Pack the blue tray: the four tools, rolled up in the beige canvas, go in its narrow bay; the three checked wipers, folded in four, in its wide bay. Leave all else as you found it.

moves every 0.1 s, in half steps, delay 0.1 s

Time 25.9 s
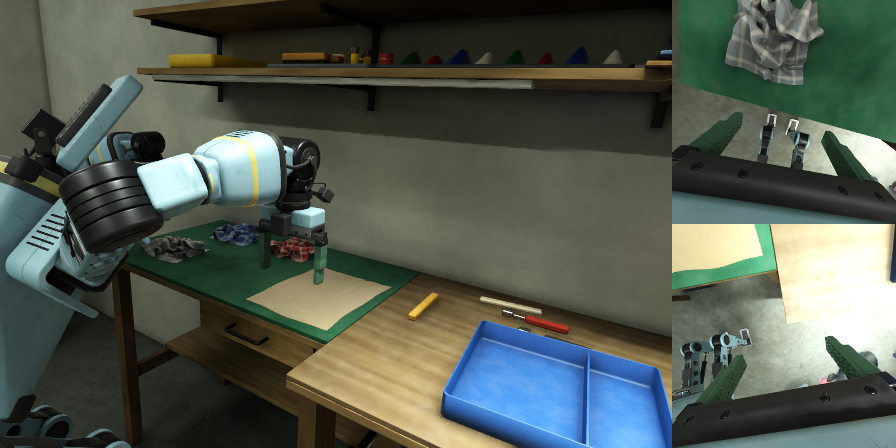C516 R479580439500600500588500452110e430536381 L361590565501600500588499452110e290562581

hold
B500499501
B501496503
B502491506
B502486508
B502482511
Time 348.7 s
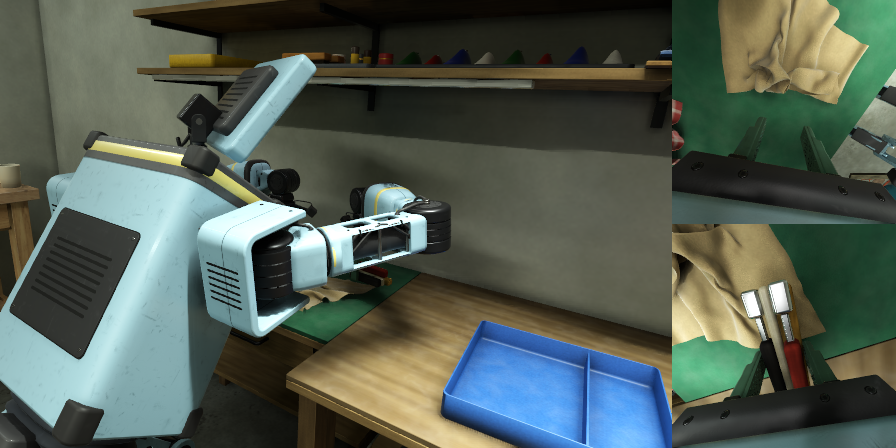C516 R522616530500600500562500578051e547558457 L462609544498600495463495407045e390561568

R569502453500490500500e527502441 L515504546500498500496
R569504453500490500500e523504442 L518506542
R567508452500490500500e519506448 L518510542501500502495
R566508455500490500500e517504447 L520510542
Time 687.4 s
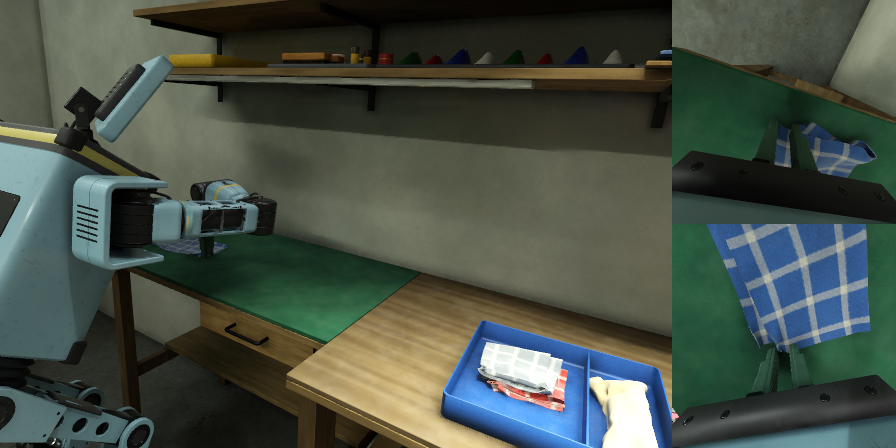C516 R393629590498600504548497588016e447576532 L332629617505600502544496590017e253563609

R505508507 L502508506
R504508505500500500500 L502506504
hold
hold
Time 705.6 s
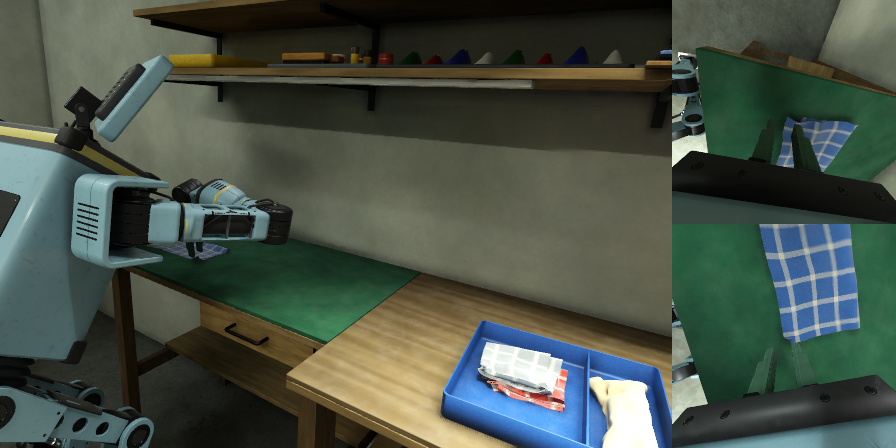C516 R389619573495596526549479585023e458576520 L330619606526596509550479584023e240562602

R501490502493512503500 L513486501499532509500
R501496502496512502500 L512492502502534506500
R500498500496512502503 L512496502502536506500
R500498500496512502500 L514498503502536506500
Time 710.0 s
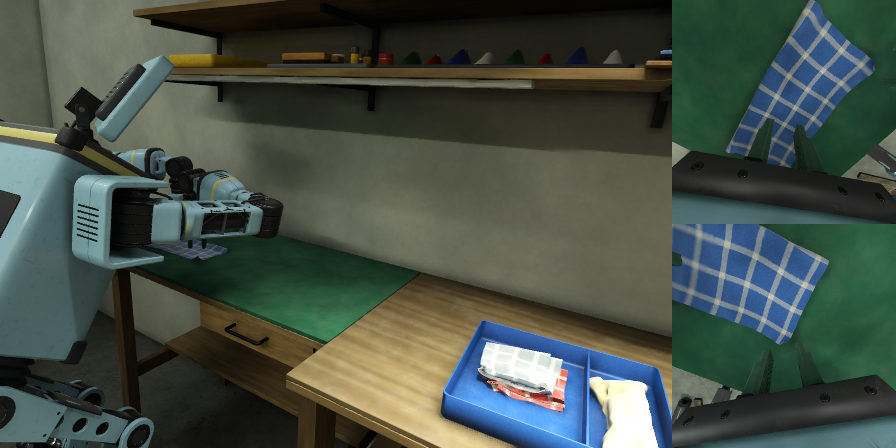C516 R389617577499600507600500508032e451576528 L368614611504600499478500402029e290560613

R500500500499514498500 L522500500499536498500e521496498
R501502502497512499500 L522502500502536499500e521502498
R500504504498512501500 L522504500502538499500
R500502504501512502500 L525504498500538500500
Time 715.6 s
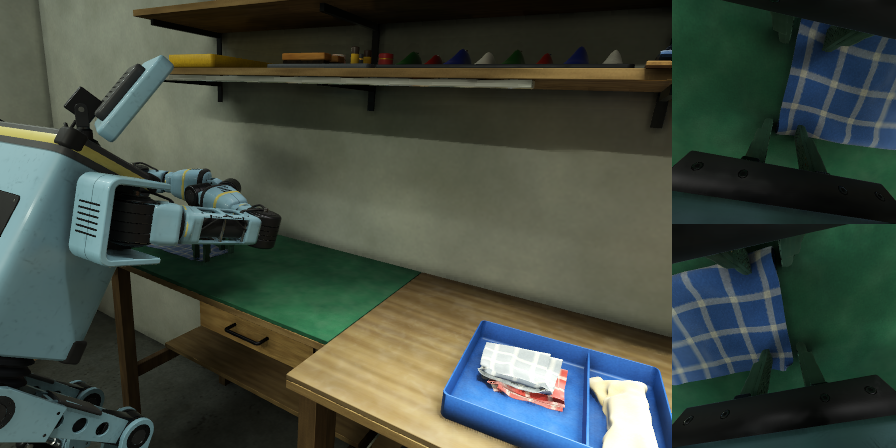C516 R390629581497600505587506451035e450584527 L406629605495600500415496553032e332569598

R493508505501500502490 L494506502499500503493
R493506505 L493506505
R495506504501500502496 L495508504498500501496
R493506505502500504500 L493508505
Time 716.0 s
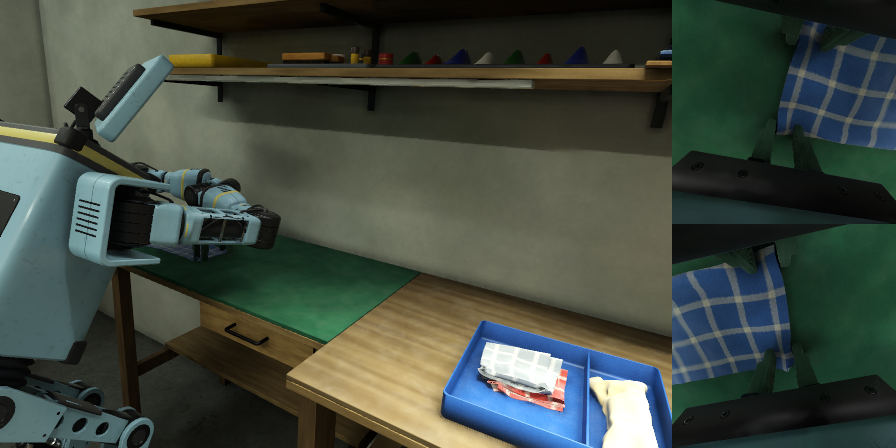C516 R389629582496600506587507451021e449584528 L405629605495600499415496553020e332570598

R493506505502500504494 L493508505501500502495
R492508506 L493508505
R493508503501500502500 L493508505501500502500
hold
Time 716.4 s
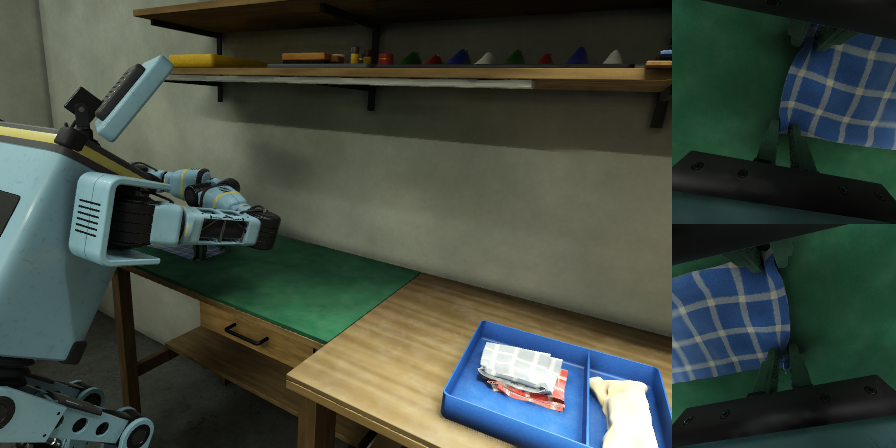C516 R389629582494600507587509451015e449585528 L405629605494600500415496553015e331569598

hold
R493508503501500502495 L493508505501500502495
R491508504501500502492 L492508506502500504492
R493508503501500502500 L493508505
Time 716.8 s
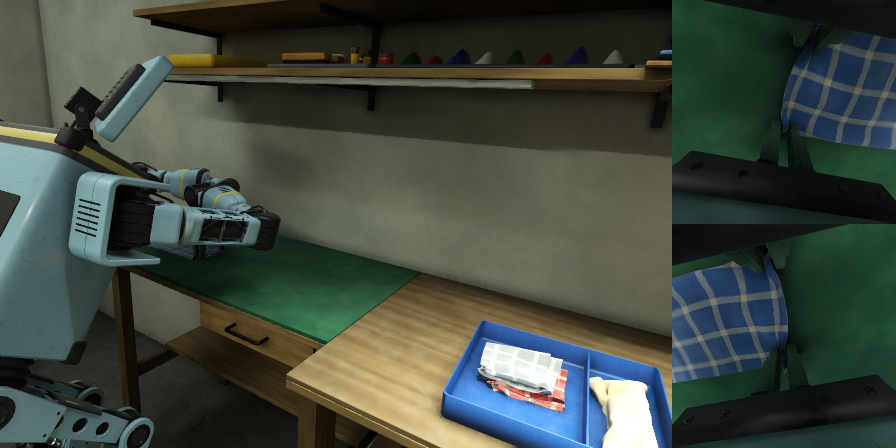C516 R388629583493599508587510452008e449585528 L404629606493600500415494553006e331569598

R494508502 L495508504
L495508504500500500500
hold
hold
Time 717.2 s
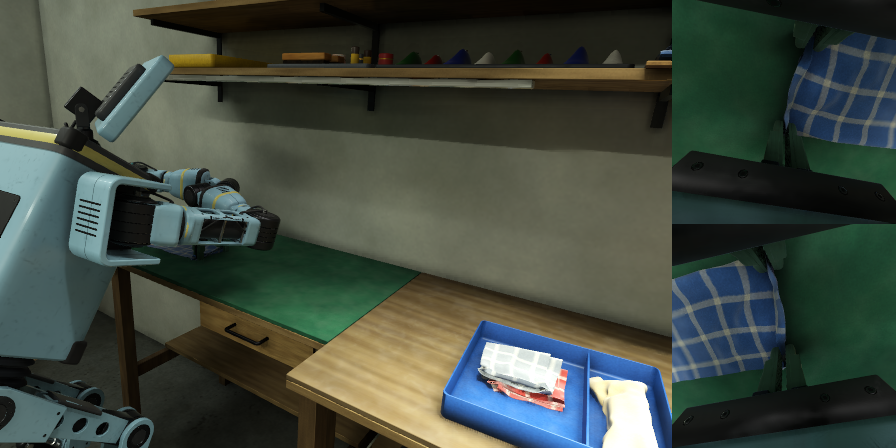C516 R387629583493599508587510452008e449585528 L403629606493600500415494553005e331569599

L497508503500500500495
hold
hold
L497508503501500502500
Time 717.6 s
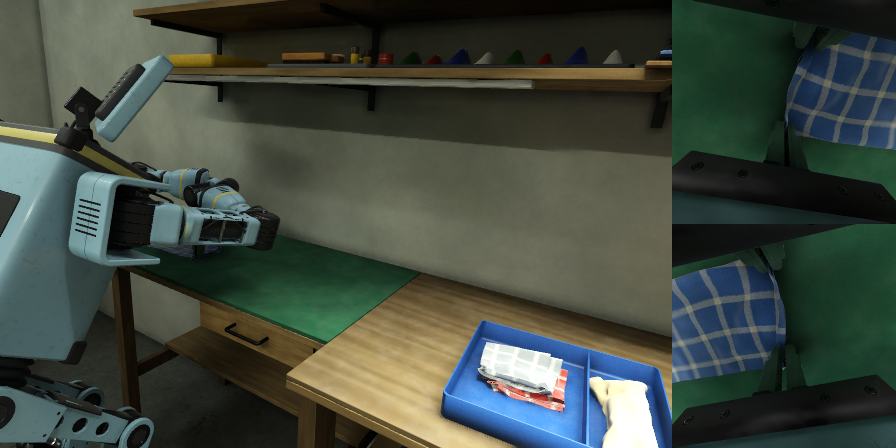C516 R387629583493599508587510452008e449585528 L403629606494600500415495553002e330569599

hold
hold
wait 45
R496502502 L496502506
R494496502 L494496507
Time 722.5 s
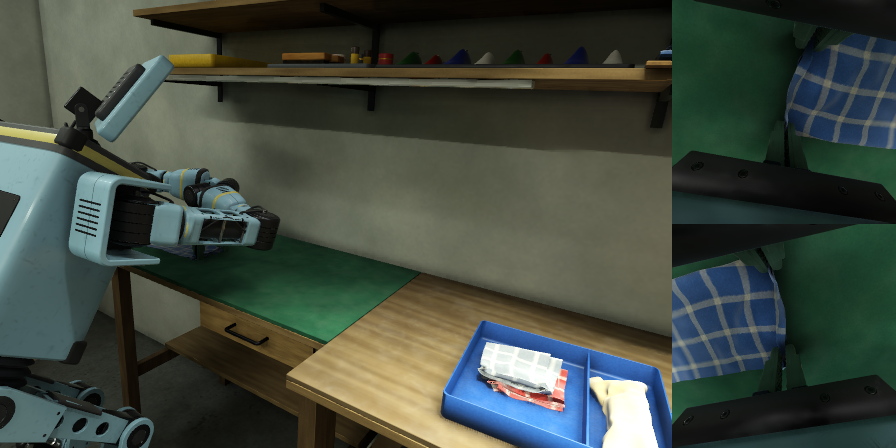C516 R387629583493599508587510452007e448585528 L403629606493600500415494553002e330569599

R494490502 L495488504
R496484502 L496482502
R496478502500500500495 L498480501
R496476502 L498478501
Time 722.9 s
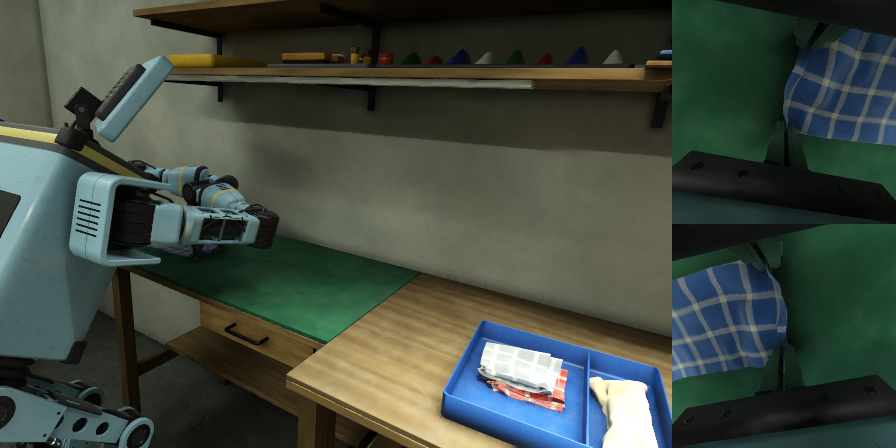C516 R386625584493599508587510452003e448583529 L402626607493600500415494553002e329568600

R496476502 L496476502
R498478501 L496476502
R498486501 L498486501
L500496500
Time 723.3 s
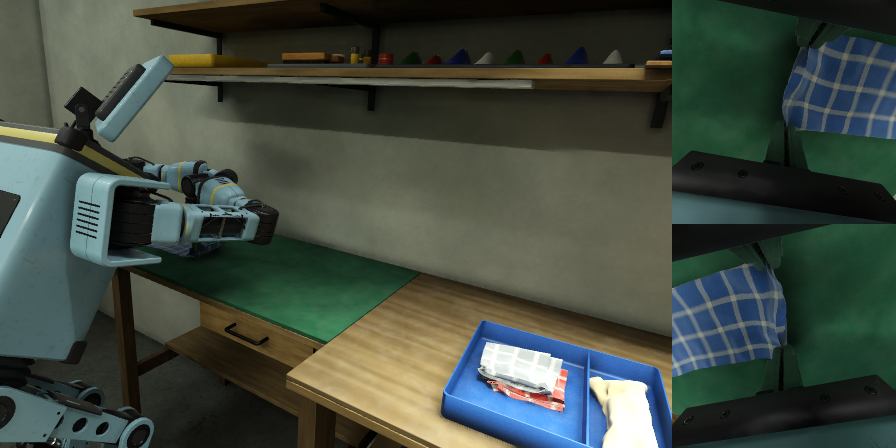C516 R386621584493599508587510452003e447581530 L402621607493600500415494553002e329565600

hold
hold
R501484502504494498500 L493486503496494500500
R499466503507490495500 L485468506492488501500
R497450503509486492500 L477450507487480501500
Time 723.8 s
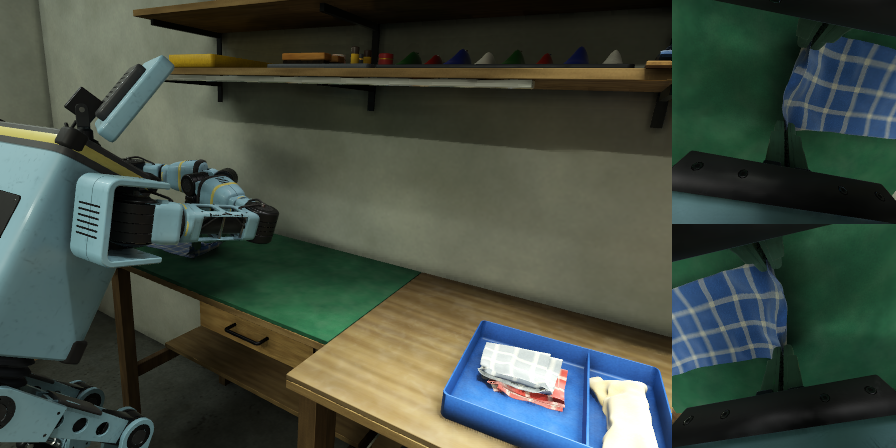C516 R386618584494599510588510454003e447579531 L401619608493600498414495550002e327564601

R495440504512480488500 L472440510484476503500e479472511
R498434505514478487500 L468432511482474503500e474468511
R498430505514478487500 L467430510482472503500
R501430502514476487500e501448502 L469430504482472503500
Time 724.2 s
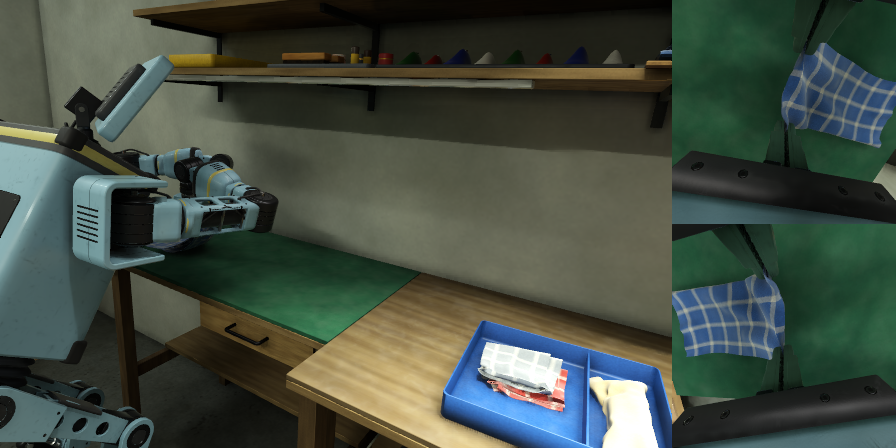C516 R385605585500598519595506469003e447570532 L394605610493599485406499534002e322558604

R504434500514476487500e505438496 L471432499482472503500
R506440500514476492500e513440486 L474438496481470501500
R506448498514474496500e519458479 L480448493482470499500
R507454497515470500500e522476475 L483456492486470497500
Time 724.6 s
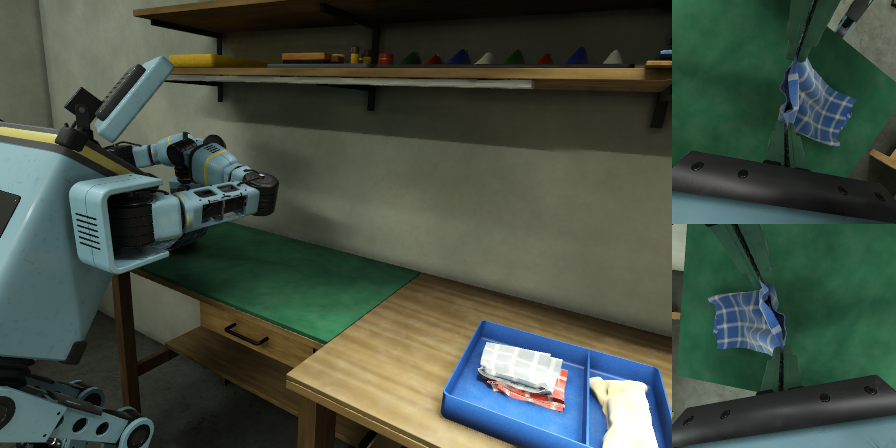C516 R386591585503595530599501487003e449558530 L388590609497595470401501512002e316554606

R507462497514470503500 L486462488486470497500
R508462494512470503500 L487462486486470497500
R508462494512470503500 L487462486486470497500
R510462493512470503500 L489462483486470497500
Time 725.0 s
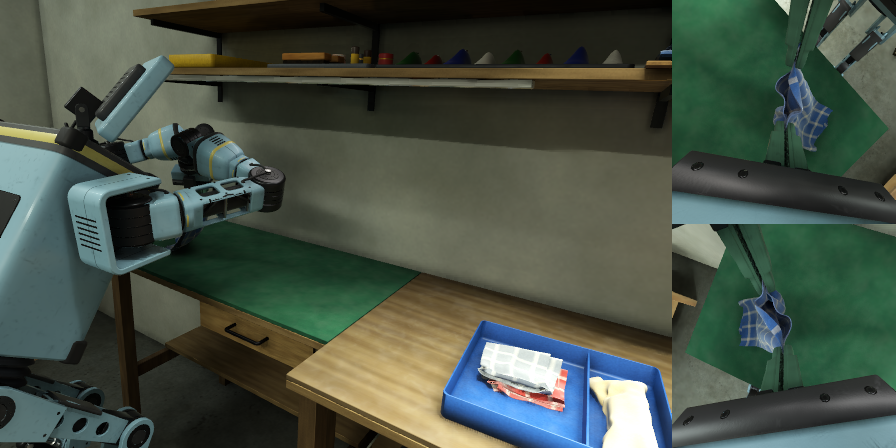C516 R388582584493591540599503511003e455557524 L385582607507592461401503489002e309553609

R512462493512470503500 L488464481486470497500
R512464493515470505500 L490464481486470497500e458494509
R511464491514468503500 L490464482485470495500e456490508
R511466491512470503500 L492464482485470495500e457494507
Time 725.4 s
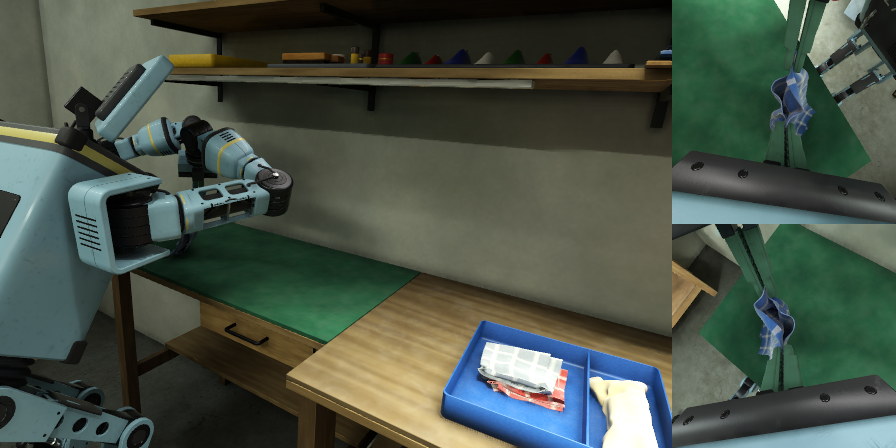C516 R390573582480586546594503534003e460558517 L382573603520587454406503466002e300552611

R513468495512470503500 L492466482486470497500e464502507
R513468495514470503500 L494466481488470497500e463496505
R513468495513470505500 L495470478488470497500
R512468493509470507500 L495468478489470494500
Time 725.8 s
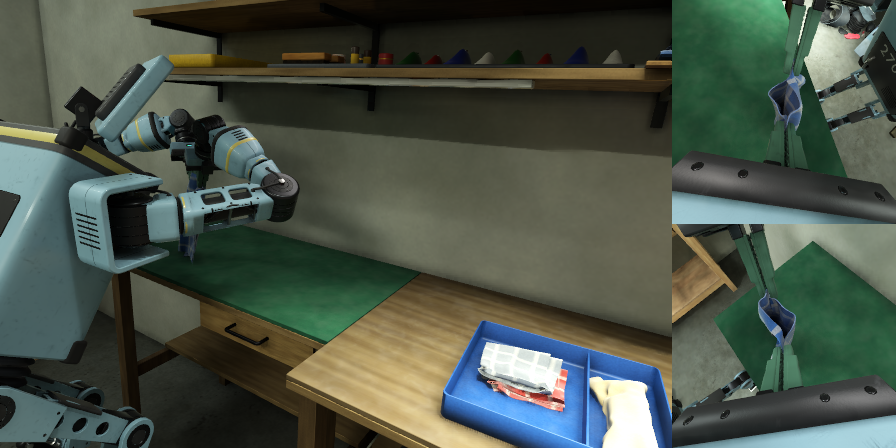C516 R393566581467581549583500555003e464561512 L381566598533581452417501444002e292551612

R512468493508468508500 L497466477492468491500
R513470495506468508500 L499470477494468492500
R515472494504468509500 L501472476494468492500
R515474494506468508500 L503472477493468490500
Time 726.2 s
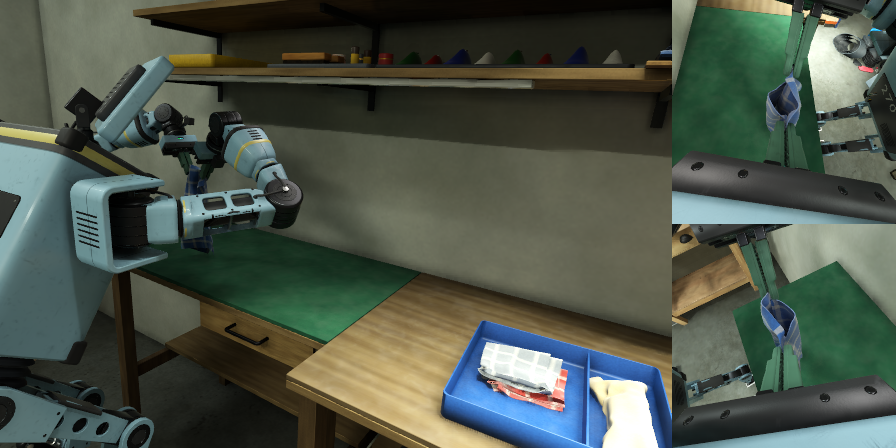C516 R396559579451576543567502574003e465563510 L380559593549576457433502426002e283550612

R514474496506468508500 L503474477493470490500
R514476496506468508500 L502474475494470492500
R514476496506470508500 L502476475494470492500e466476492
R514478496506472508500 L501478478494472492500
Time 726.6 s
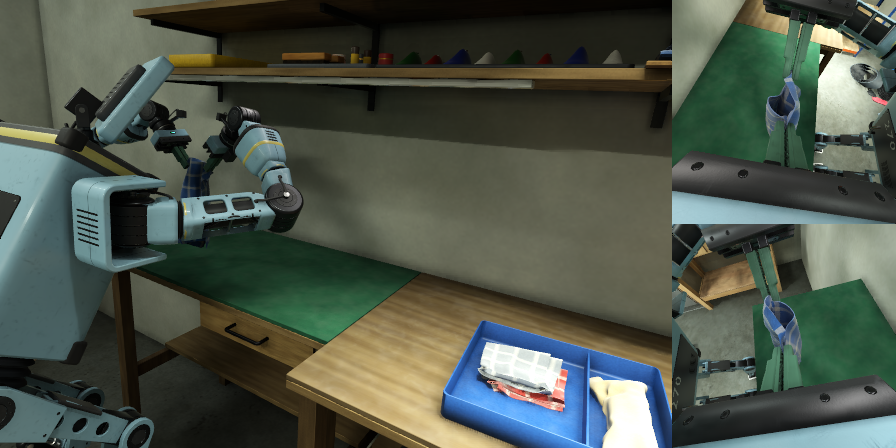C516 R399553578437570533547502588003e465566511 L381553588563570468453502412002e276546611

R512480497505476507500 L501480482495474493500
R509486496502480506500 L503484486496478495500
R509486496502482506500 L501486487496482495500
R507490497502486504500 L500490489498488496500
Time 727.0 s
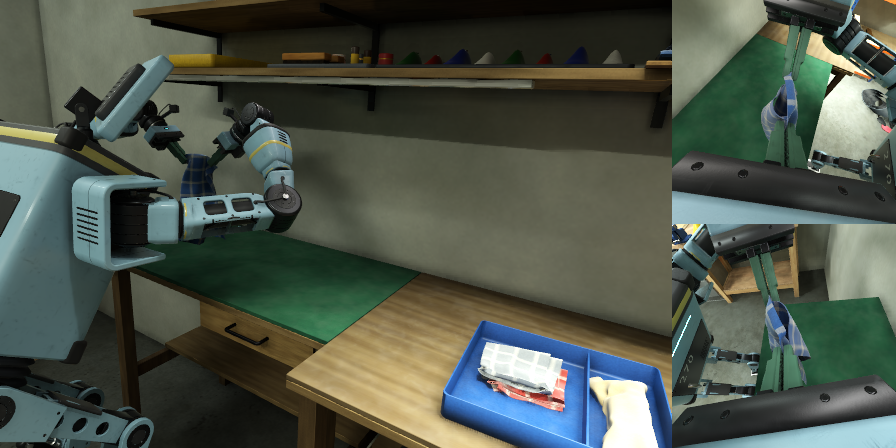C516 R402549577428566523531501595003e463566513 L381549584572566478470501405002e272542610

R504494498501490502500 L501492493498492496500
R503496501
L500498500500498500500
L500500500
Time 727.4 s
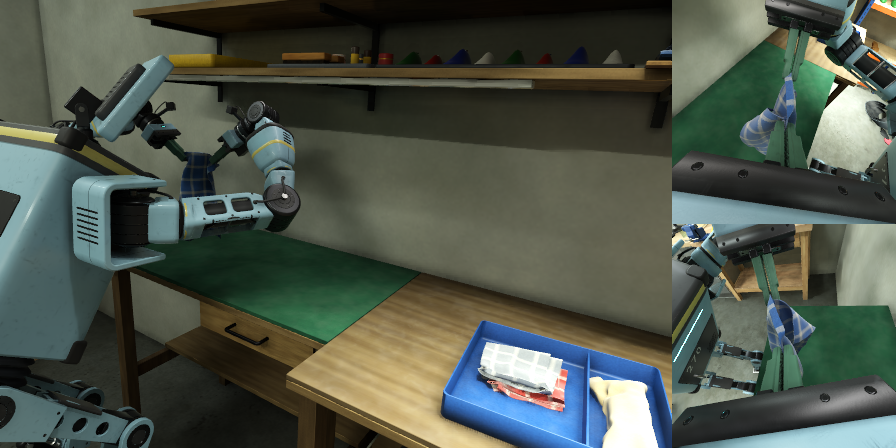C516 R403547577426564519525500597003e462566515 L382547582574564481475500403002e271541609

hold
hold
hold
hold
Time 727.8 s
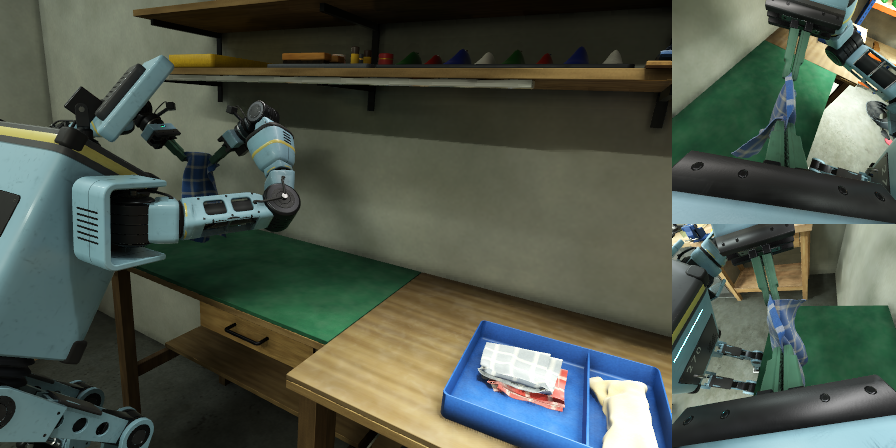C516 R403547577426564519525500597003e463566515 L382547582574564481475500403002e271541609

hold
hold
hold
hold
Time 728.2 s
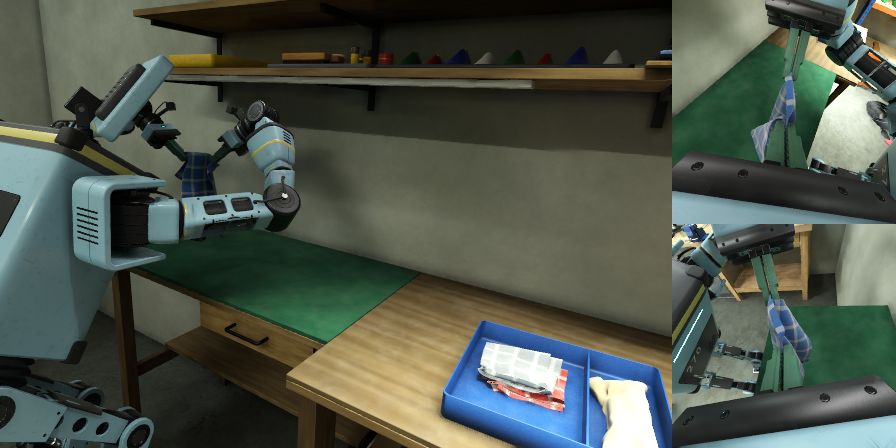C516 R403547577426564519525500597003e462566514 L382547582574564481475500403002e271541609

hold
hold
hold
hold
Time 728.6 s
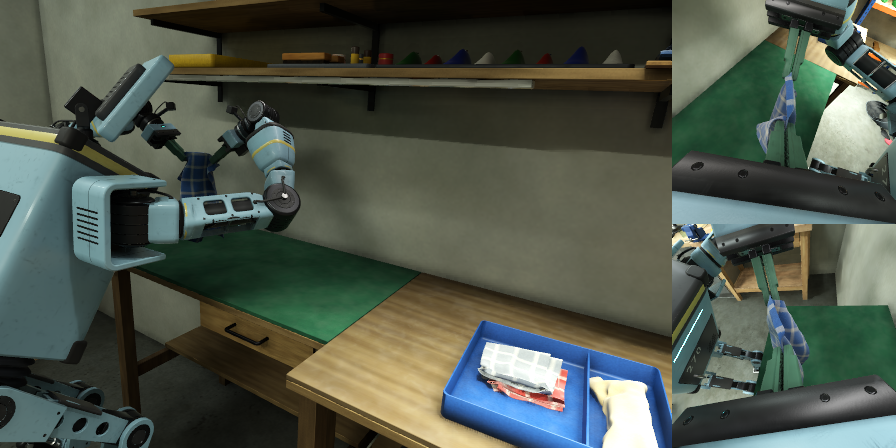C516 R403547577426564519525500597003e463566514 L382547582574564481475500403002e271541609

hold
hold
hold
hold
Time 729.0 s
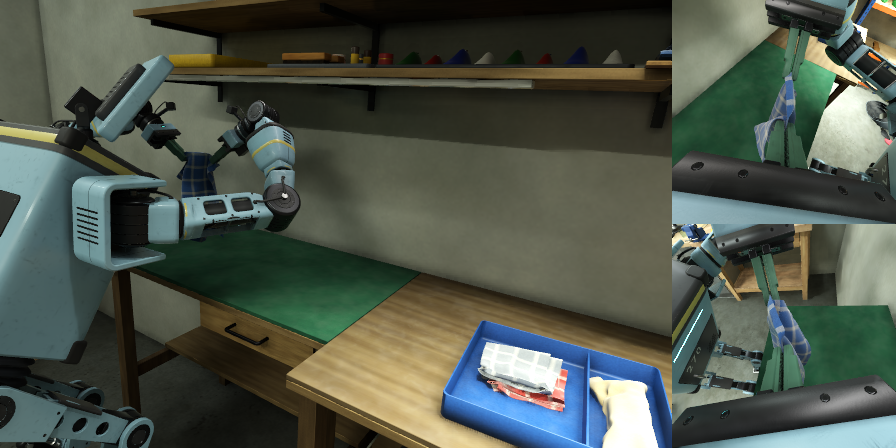C516 R403547577426564519525500597003e463566514 L382547582574564481475500403002e271541609

hold
hold
hold
hold
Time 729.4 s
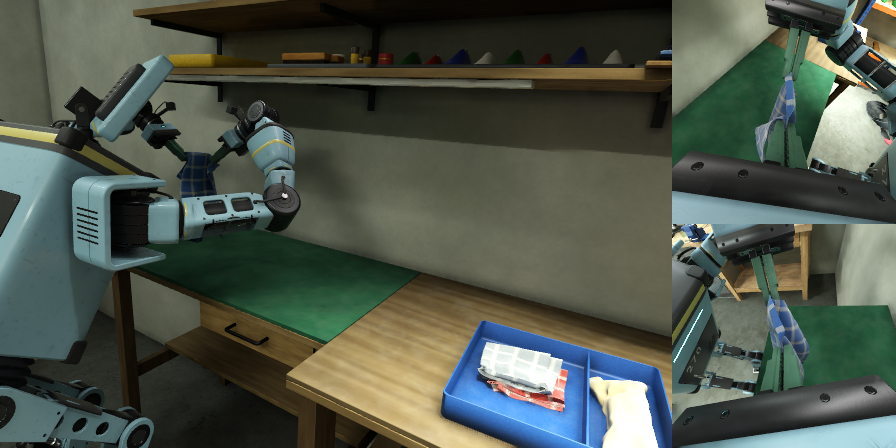C516 R403547577426564519525500597003e463566514 L382547582574564481475500403002e271541609

hold
hold
hold
hold
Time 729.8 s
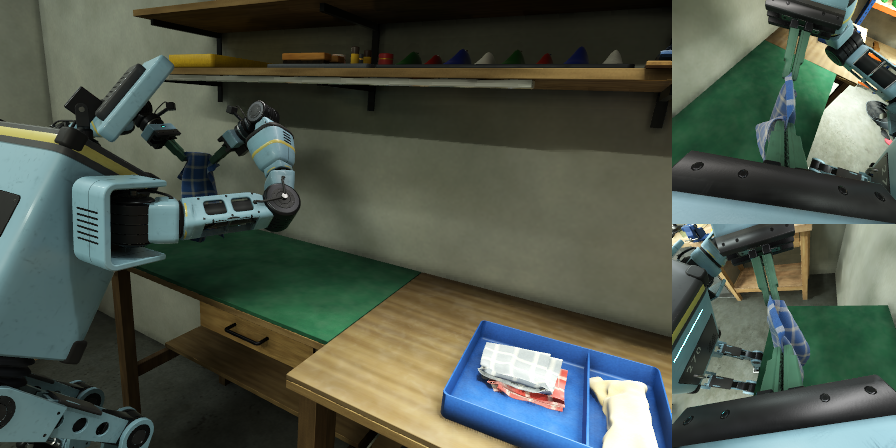C516 R403547577426564519525500597003e463566514 L382547582574564481475500403002e271541609

hold
hold
hold
hold
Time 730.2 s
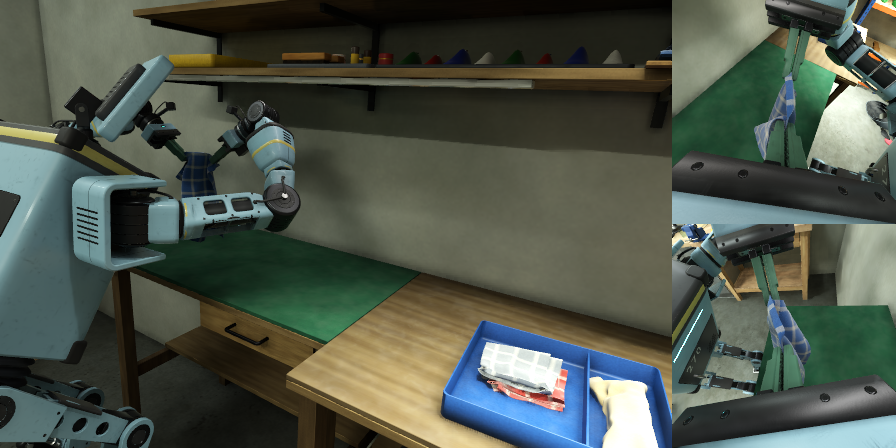C516 R403547577426564519525500597003e463566514 L382547582574564481475500403002e271541609

hold
hold
hold
hold
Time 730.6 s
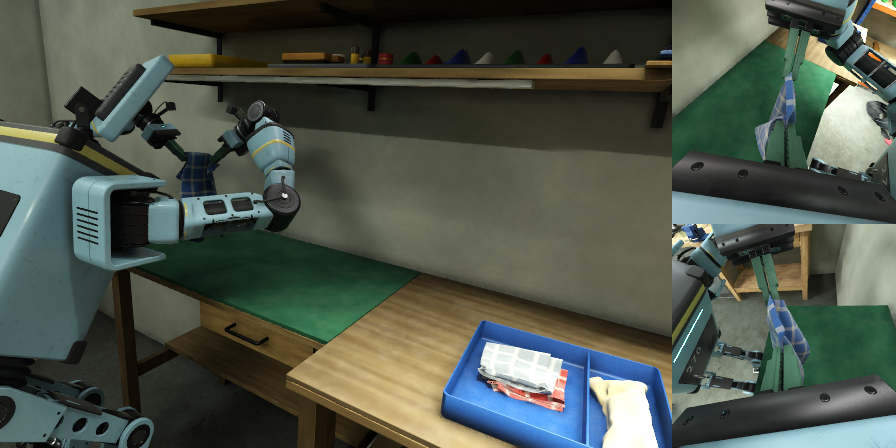C516 R403547577426564519525500597003e463566514 L382547582574564481475500403002e271541609

hold
hold
hold
hold
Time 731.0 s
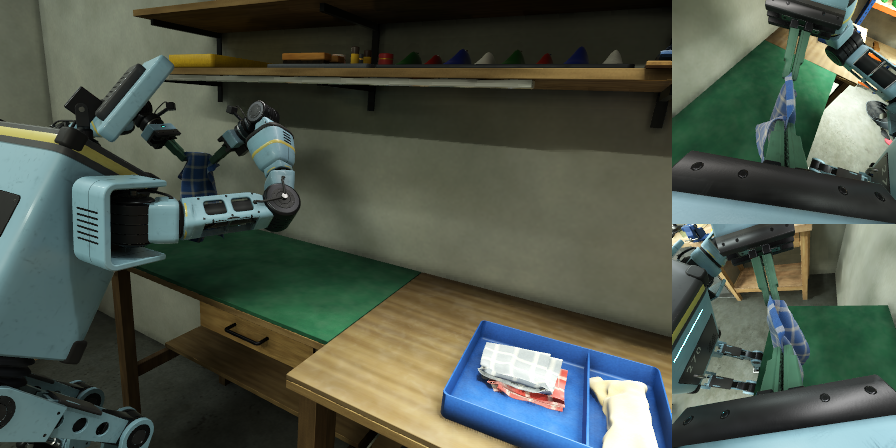C516 R403547577426564519525500597003e463566514 L382547582574564481475500403002e271541609

hold
hold
hold
hold
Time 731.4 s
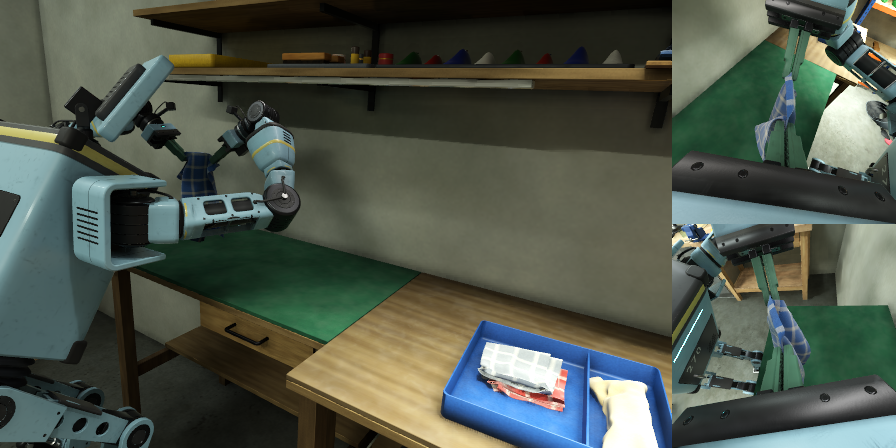C516 R403547577426564519525500597003e463566514 L382547582574564481475500403002e271541609

hold
hold
R482502499499506498500 L485502506501506502500
R463506500498516494500e504490494 L471506512502516506500
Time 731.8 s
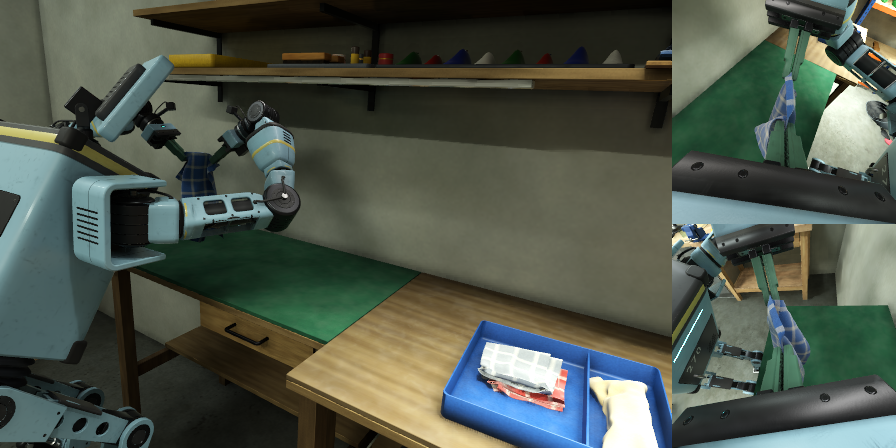C516 R402547577426564519526501597003e462566514 L381547582574565481474500403002e271542610

R449508502497522493500 L457508516503522507500
R440508502497526493500 L449510519504528509500
R435510501496528491500 L448510522506530508500e478516500
R437510500494530492500 L448512520506530508500
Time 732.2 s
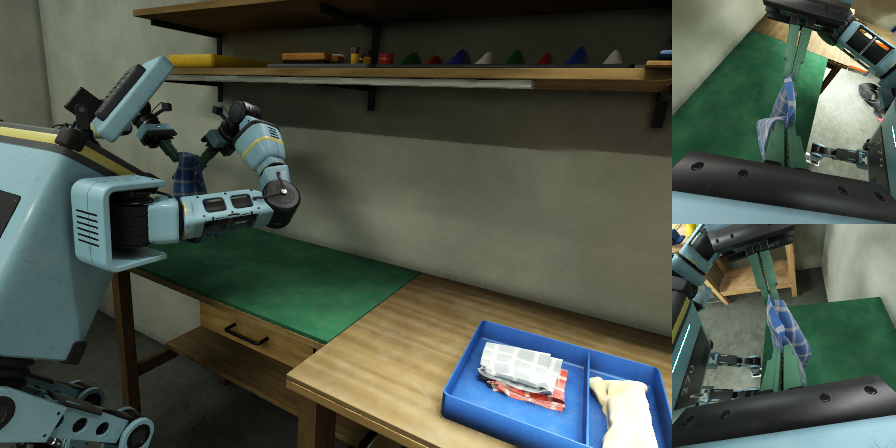C516 R390549577435569530543501590003e462562515 L371549586566569470457501410002e266546610

R437510500495530493500 L446510521506528508500
R437510500494528492500 L446512521505530511500
R437508500494528492500 L447512523505530511500
R440512502494528492500 L448512522506528508500
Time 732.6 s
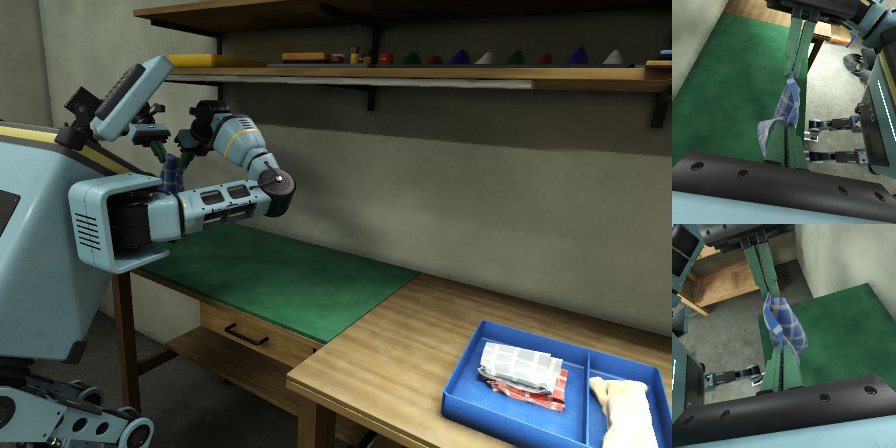C516 R376552577447575540562501579003e457554521 L359552591553575459438501422002e264550610

R451522503493526490500 L457522522507526510500e496504500
R467534505491522489500 L471536523510522513500
R494548511488512488500 L495550524513512516500
R516558517486502487500 L515558524515502515500
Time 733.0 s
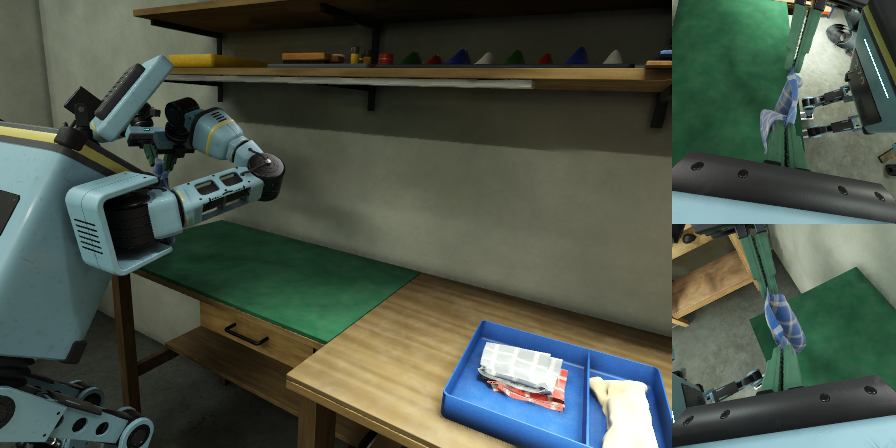C516 R367558578462581544575500566003e451549526 L351558596539581456425500434002e264551611

R531562522486500488500e500518504 L526562526514500512500
R532558524489500489500e504516500 L530558529512500508500e526508506
R535554526490500491500 L532554530510500509500e528504505
R536550528492500492500 L534550529509500507500
